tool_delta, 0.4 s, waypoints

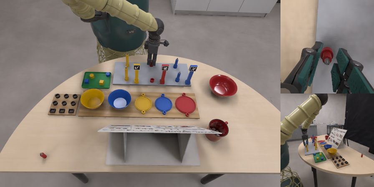R 98 768 803, 1 100 0, -18 0 -98, 28. Camera 827, 3 81 58, 100 -4 0

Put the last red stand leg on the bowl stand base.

R477537397500502502500
